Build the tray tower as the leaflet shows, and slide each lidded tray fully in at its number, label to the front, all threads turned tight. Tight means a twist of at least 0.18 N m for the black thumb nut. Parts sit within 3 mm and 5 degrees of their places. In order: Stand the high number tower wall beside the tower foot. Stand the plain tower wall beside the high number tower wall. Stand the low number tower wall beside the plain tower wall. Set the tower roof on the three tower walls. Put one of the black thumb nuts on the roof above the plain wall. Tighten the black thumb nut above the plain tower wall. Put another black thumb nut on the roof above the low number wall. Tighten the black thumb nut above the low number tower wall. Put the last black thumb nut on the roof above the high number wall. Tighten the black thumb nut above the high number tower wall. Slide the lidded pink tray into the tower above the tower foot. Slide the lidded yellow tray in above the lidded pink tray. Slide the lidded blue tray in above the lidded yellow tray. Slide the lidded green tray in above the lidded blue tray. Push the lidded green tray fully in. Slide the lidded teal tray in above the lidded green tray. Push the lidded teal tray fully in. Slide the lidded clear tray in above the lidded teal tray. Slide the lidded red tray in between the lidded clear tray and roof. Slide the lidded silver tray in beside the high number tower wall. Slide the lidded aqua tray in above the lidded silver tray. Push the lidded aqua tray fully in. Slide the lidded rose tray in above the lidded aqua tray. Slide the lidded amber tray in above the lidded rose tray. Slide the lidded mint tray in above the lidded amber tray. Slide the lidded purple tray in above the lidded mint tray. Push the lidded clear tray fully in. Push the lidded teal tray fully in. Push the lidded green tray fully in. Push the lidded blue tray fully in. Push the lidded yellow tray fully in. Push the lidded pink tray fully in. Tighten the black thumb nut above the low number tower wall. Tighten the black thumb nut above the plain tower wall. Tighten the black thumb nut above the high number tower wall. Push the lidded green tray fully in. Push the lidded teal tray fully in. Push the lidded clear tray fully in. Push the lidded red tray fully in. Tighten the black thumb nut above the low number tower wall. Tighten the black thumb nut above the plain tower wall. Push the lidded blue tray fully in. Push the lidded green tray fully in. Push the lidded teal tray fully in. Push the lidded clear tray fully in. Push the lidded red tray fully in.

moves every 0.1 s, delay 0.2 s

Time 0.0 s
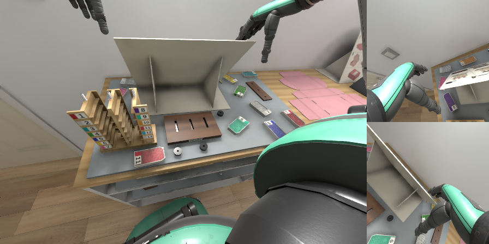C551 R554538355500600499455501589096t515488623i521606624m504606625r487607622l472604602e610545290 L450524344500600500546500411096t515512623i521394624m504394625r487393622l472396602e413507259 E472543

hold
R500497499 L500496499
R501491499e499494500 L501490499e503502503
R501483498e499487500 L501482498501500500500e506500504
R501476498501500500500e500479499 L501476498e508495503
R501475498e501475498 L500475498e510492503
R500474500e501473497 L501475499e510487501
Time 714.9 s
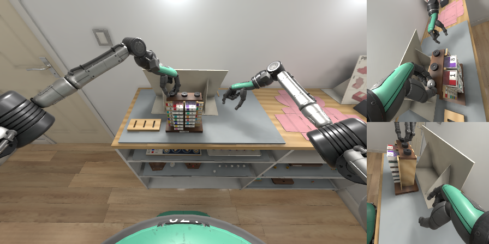C548 R557602373478594474423500564035t515512624i515581625m507544574r490540566l479539560e590561289 L484580369500600500417500445020t523471624i524431626m505442624r490459557l478459552e409548295 E500545

Lt494508500i500496500m501483501r500501504l501502503
Lt494505500i500499499m501484500l501501505
Lt496501500m501496500r500499504
L500500500500492500500m500502500r500499504l500500503
L500500500500478500500m500504500l500501502
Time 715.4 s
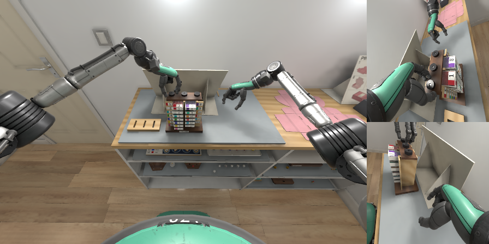C548 R557602373478594474423500564035t515512624i515581625m507544574r490540566l479539560e590561289 L484580369500600500417500445039t516479624i523427625m506423625r490460562l479461556e409548295 E500545

L499499500500470500500t499500500m500503500l500500502
L500499499501468500500r500501501e496493499
L500499500501476500500r500501501
L500499500500488500500r500501501
hold
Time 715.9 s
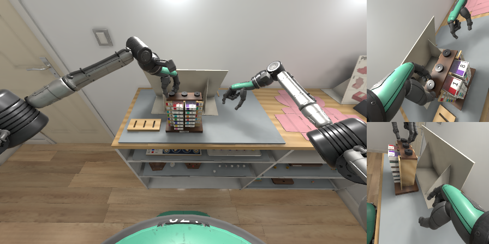C548 R557602373478594474423500564035t515512624i515581625m507544574r490540566l479539560e590561289 L484580369500600501447501415036t515479624i523428625m506428625r490459565l478461559e407546294 E500545

hold
hold
L501500499
L502500498t500497500i500501500m500502500
Lt500495500i500504500m500505500
hold
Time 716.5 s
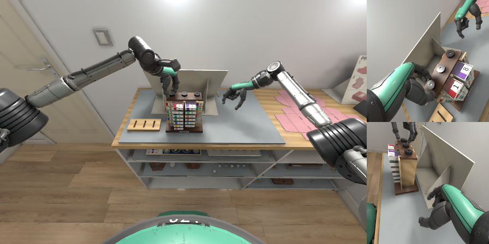C548 R557602373478594474423500564035t515512624i515581625m507544574r490540566l479539560e590561289 L484580369500600500452500412036t515479624i523428625m506428625r490460566l478461559e407545295 E500545

L500500500t500496500i500504500m500505500
Lt500496500i500504500m500505500
Lt500496500m500505500
Lt500496500i500504500m500505500
Lt500496500i500504500m500502500
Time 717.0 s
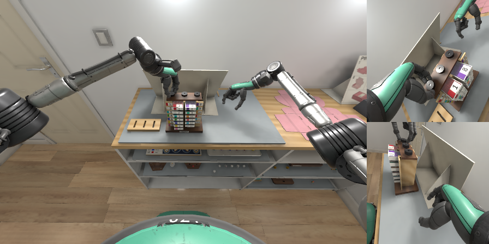C548 R557602373478594474423500564035t515512624i515581625m507544574r490540566l479539560e590561289 L484580369500600500452500412025t515473624i523433625m506434625r490460566l478461559e407546295 E500545

Lt500496499i500501500m500502499
Lt501486496i499505498m499506497r500500498l501500499
Lt502477492i499510497m499511495r500500497l501500497
Lt503474490i498512496m499513494
Li498513496r500500497
Lr500500497l500500498
L500500500500502500500m500512495l500500498
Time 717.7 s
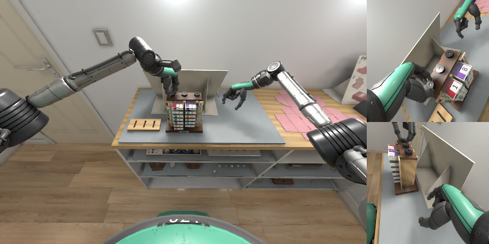C548 R557602373478594474423500564035t515512624i515581625m507544574r490540566l479539560e590561289 L484580369500600500452500412017t515469624i523435625m506438625r490460563l479461556e407546295 E500545

L500499500500510500500r500500497l500499498
L500499500500518500500
L501500500500522500500t502475490r500499497l500499498
L501499499500523500500
L502499499500522500500t497475490i499514496m500510496l500499498
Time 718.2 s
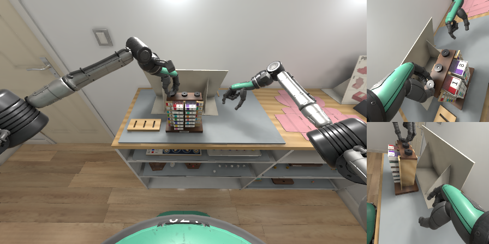C548 R557602373478594474423500564035t515512624i515581625m507544574r490540566l479539560e590561289 L484580369500600500437500422017t518469624i523435625m506439624r490460559l479460554e407546294 E500545

L502499499500519500500t495475490m500509496r499499499l500499498
L502499499500512500500
Lt491475490i498515495m500507497r500499499
hold
Lt489476490r500498499
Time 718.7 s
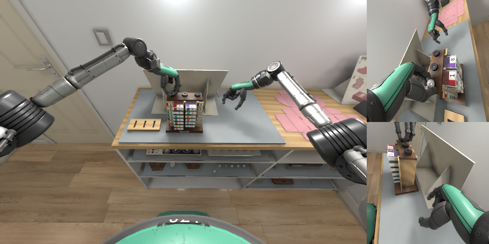C548 R557602373478594474423500564035t515512624i515581625m507544574r490540566l479539560e590561289 L484580369500600501417500445016t523468624i524434625m505442624r490459557l478458551e409547295 E500545

Lt493482494i499512497m500505498r500499500
Lt497494498i500504499m500502499
L501500499t500501500i500499500m500499500r500501500
Lt500501500i500498500m501498500r500501500
Lt500501500i500497500m500497500
Lt499501500i500497500m500497500
Lt498505500i500494500m500492500r500501502l500501501
Lt494508500m501487501
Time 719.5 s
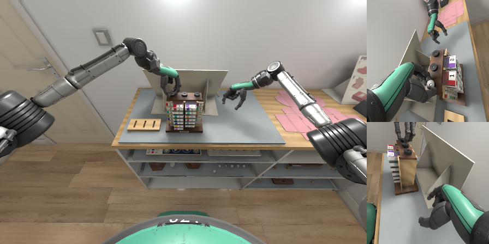C548 R557602373478594474423500564035t515512624i515581625m507544574r490540566l479539560e590561289 L484580369500600501416500445020t523471624i524432625m505440624r490458556l478458551e409547295 E500545

Lt493507500i500498500m502487501r500501506l501502505
Lm501494501l501501504
L499500500500498500500t497501500m501500500l501502504
L500499500500486500500m500502500r500500502l500501504
L500499500500474500500r500500502l500500504
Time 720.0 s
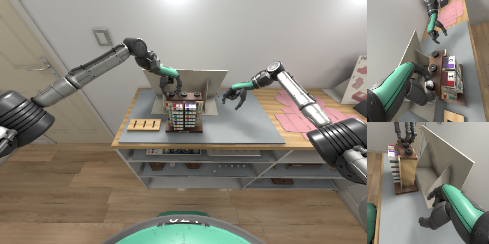C548 R557602373478594474423500564035t515512624i515581625m507544574r490540566l479539560e590561289 L484580369500600500416500445037t517479624i524427625m506426625r490460561l479460555e409547295 E500545

L500499499500469500500e494493498
L500499499500470500500r500500502
L500499500501480500500r500500502
hold
L500500500500499500500
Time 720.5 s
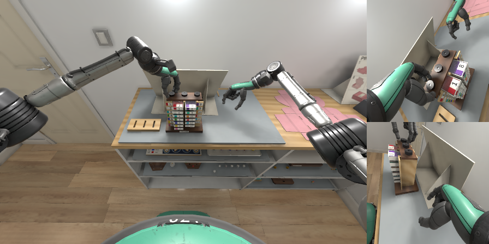C548 R557602373478594474423500564035t515512624i515581625m507544574r490540566l479539560e590561289 L484580369500600500446500416036t516479624i524428625m506428625r490460564l479461559e407545295 E500545

hold
hold
L501500498
Lt499498500i500503500m500503500
L501500498t499496500i500505500m500505500
L500500499t500496500i500505500
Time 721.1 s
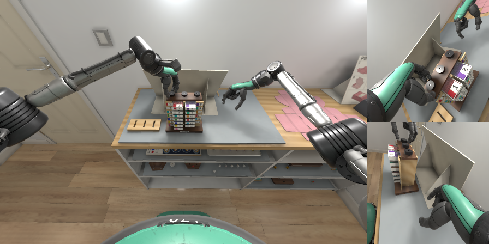C548 R557602373478594474423500564035t515512624i515581625m507544574r490540566l479539560e590561289 L484580369500600501452500412036t516479624i524428625m506428625r490460566l479461560e407545295 E500545

Lt500496500i500505500m500505500
Lt500496500i500505500m500505500
Li500505500m500505500
Lt500496500i500500499m500500499
Lt500496500i500499500m500499500
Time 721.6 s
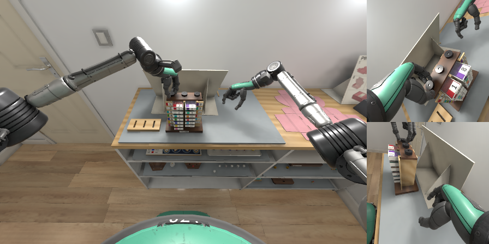C548 R557602373478594474423500564035t515512624i515581625m507544574r490540566l479539560e590561289 L484580368500600501452500412025t515474624i524434626m506434625r490460566l479461560e407545295 E500545

Lt500496499i499504499m500503499
Lt501488496i498511497m500510497r500500498l500500498
Lt502484495i498514497m500512496r500500497
Li499512497l501500497
Lt502483495m499508497r500500497
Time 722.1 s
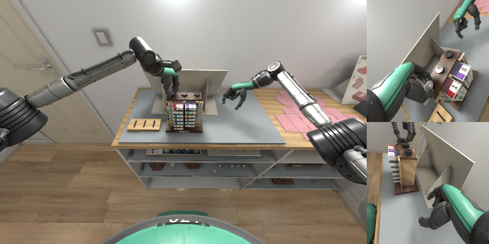C548 R557602373478594474423500564035t515512624i515581625m507544574r490540566l479539560e590561289 L484580368500600501452500412020t515471624i524436625m506436625r490460566l479461559e407545295 E500545

Li498510497r500500497l501499498
L500500499500502500500l500500498
L500500499500510500500r500500497l500500498
L499499499500518500500
L499500499500522500500t502482494m500508497r499500497l500499498
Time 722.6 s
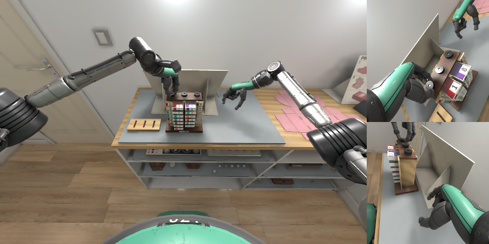C548 R557602373478594474423500564035t515512624i515581625m507544574r490540566l479539560e590561289 L484580368500600501450500414018t515471624i524437626m506438625r491460561l479460555e407545295 E500545

L499500500500523500500
L500500500500522500500t498480493i498512496r500499498l500499498
L500499499500519500500t496478492i498514495m500508496l500499498
L500499499500511500500t495476491i498515494m500509496
L501499499500504500500t493477491r499499499
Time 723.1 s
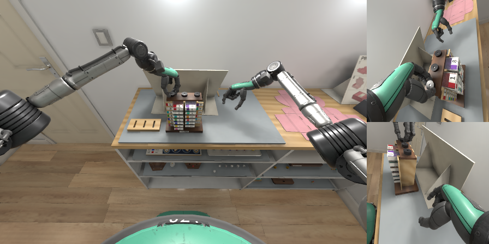C548 R557602373478594474423500564035t515512624i515581625m507544574r490540566l479539560e590561289 L484580368500600501420500439017t521470624i523436626m505440624r490459557l478459552e407547295 E500545

L501499499t492477491
Li498515495m501508497r499499499
L500499499500502500500
L500499499500509501500t490477491r500498499
L500500499500515501500
L501500499500512500500
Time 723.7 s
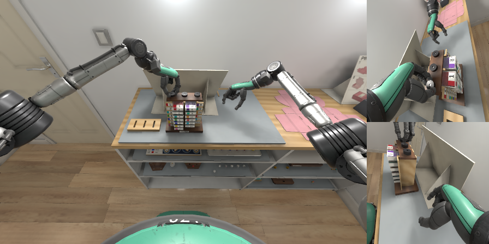C548 R557602373478594474423500564035t515512624i515581625m507544574r490540566l479539560e590561289 L484580368500600501416500446016t521469624i524436625m505440624r490458556l478458551e409547295 E500545

Lt488477491m501507497
L500500499
Lt487477490m501508496
hold
L499499500499505500500
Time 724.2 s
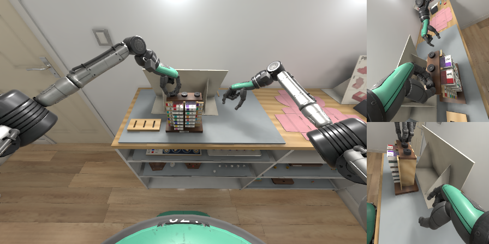C548 R557602373478594474423500564035t515512624i515581625m507544574r490540566l479539560e590561289 L484580368500600501410500457017t519469624i524437625m506438625r490457556l478458551e410547296 E500545

L499499500499512500500t489477491i498513496m500511495
L499499500500512500500
L499499499
hold
hold
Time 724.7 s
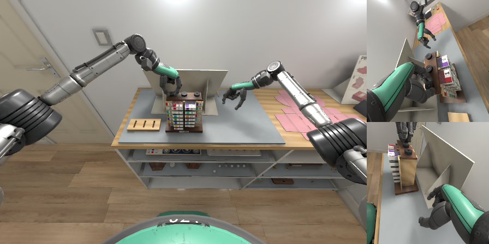C548 R557602373478594474423500564035t515512624i515581625m507544574r490540566l479539560e590561289 L484580368500600500405500467017t518469623i523438625m506437625r490457556l478458551e412548297 E500545

L499499500500502500500t489478491i499510496m500514494
L499499500500506500500e503496502
L499499500500510501500
L499499500500508501500
L499499500
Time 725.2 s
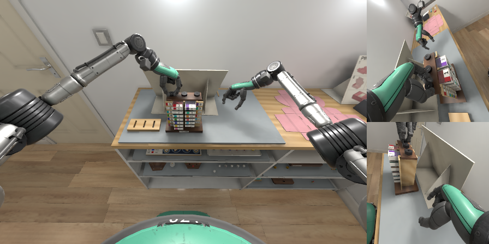C548 R557602373478594474423500564035t515512624i515581625m507544574r490540566l479539560e590561289 L484580368500600500404500471015t517468624i524440625m506436625r490457556l478458551e413547297 E500545

Li498507498m501513495
hold
L499499500500502500500
L499499500500506500500
L499499500500510500500
L499499500500509500500
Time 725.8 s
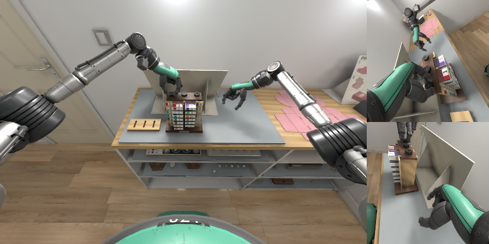C548 R557602373478594474423500564035t515512624i515581625m507544574r490540566l479539560e590561289 L484580368500600501402500479015t518468623i524440625m505435626r490457556l478458551e414547298 E500545

Lt492481493i498509497m499519492
Lt496483494m499521492
hold
Lt497487495m499516494
Lt498495498i500499500m499505498
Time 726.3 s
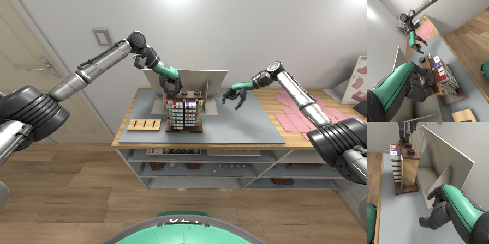C548 R557602373478594474423500564035t515512624i515581625m507544574r490540566l479539560e590561289 L484580368500600501401500487008t512465623i521452621m508434627r490457556l478458551e416547299 E500545

Lt499500500i500498501m499499500
Lt499501500i501497501m499498500
Lt499502500i501496501m499498500
Lt499502499i500496500m500498499
Lt499506500i501490501m500496499r500501501l500501501
Lt501511501i501480503m500494499r500501502l500501504
Lt502509501i501477503m500496499r500502506l500501503
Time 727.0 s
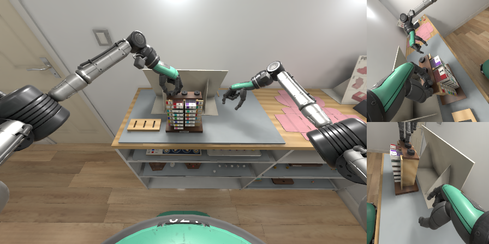C548 R557602373478594474423500564035t515512624i515581625m507544574r490540566l479539560e590561289 L484580368500600500401500488015t512468623i522448622m507430627r490457556l478458551e416547299 E500545

Li501479502m500500499r500501504l501501506
Lt502502500i501493501r500501506l501501504
Li501502501m500502500r500501505l501501504
L500500500500497500500i500506500
L500500500500482500500r500500502
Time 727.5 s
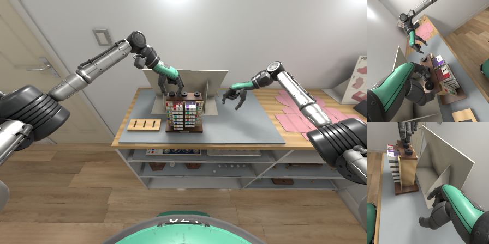C548 R557602373478594474423500564035t515512624i515581625m507544574r490540566l479539560e590561289 L484580368500600500401500488039t514478624i524422625m507426625r490459562l478460557e416547299 E500545

L500499499500467500500r500500501l500500501
L500499499500459500500
L500499499500458500500e481493491
L500499499501458499500
L501499500501460499500
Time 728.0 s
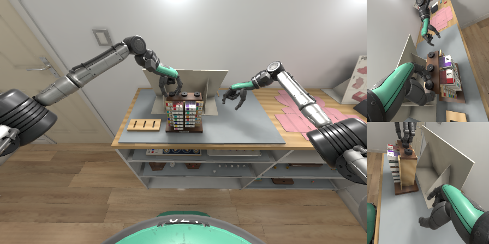C548 R557602373478594474423500564035t515512624i515581625m507544574r490540566l479539560e590561289 L484580368499600500414499449036t515478624i524427625m507427625r490460566l478461560e409547296 E500545

L501499500500475499500
L501499500500491500500
L500500500500498500500
hold
hold
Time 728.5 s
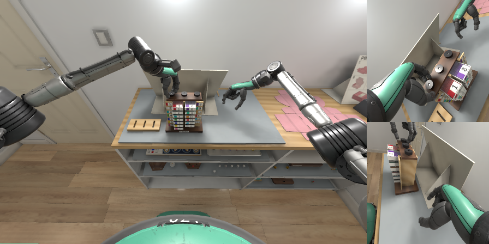C548 R557602373478594474423500564035t515512624i515581625m507544574r490540566l479539560e590561289 L484580368500600501452500412036t515478624i524427625m507427625r490460566l478461560e406544294 E500545

L498500502
L498501504t500499501i500502501m500503500
L499501503t500497501i500504501m500505500
Lt500496500i500505500m500505500
Lt500494500i500507500m500506500
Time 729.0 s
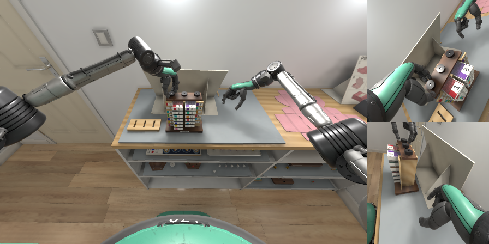C548 R557602373478594474423500564035t515512624i515581625m507544574r490540566l479539560e590561289 L484580369500600501452501412033t515478625i524429626m507430626r490460566l478461560e407544295 E500545

Lt500494500i500507500m500506500
Li500506500m500506500
Lt500495500i500502500m500506500
Lt500500499i500501499m500506500
Lt500494499i499506499m500502499
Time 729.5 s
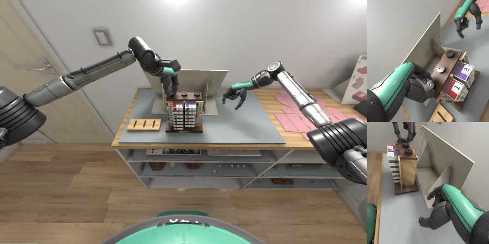C548 R557602373478594474423500564035t515512624i515581625m507544574r490540566l479539560e590561289 L484580369500600501452501412020t515472625i524435626m507438626r490460566l478461560e407544295 E500545

Lt501485495i499511497m499506496r500500498l501500498
Lt502478493i498513496m499508495r500500497
Ll501500497
L499499500500502500500r500500497l501500497
L500499500500510500500i498513496r500500497
L500499499500518500500l500500498
L500499499500523500500t502479493i498514496m500508497r500500497l500500498
